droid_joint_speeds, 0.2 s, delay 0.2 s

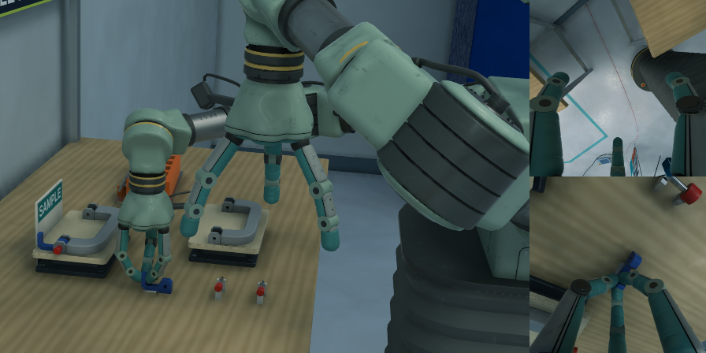R joints 82 24 -89 65 -128 103 99, 616 -173 29, 0 0 -100, -1 100 0, 3, tips 0 -7 146, 9 5 147, -10 5 147. L joints 128 58 -95 113 -111 136 -82, 380 302 326, 0 0 -100, 0 -100 0, 142, tips 0 82 147, 71 -41 147, -71 -41 147. Torso joints 364. Base. Camera 305 1169 647, 8 -95 -30, -99 -11 6

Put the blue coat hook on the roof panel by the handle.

[0.36, 0.31, -0.19, 0.46, -0.06, 0.35, -0.02, 1.00, 0.000, 0.000, 0.000, 0.000, 0.000, 0.000, 0.000, 0.000, 0.000, 0.00, 0.00, 0.00, 0.00, 0.00, 0.00, 0.01, 0.00, 0.000, 0.000, 0.000, 0.000, 0.000, 0.000, 0.000, 0.000, 0.000, 0.000, 0.000, 0.000, 0.00]
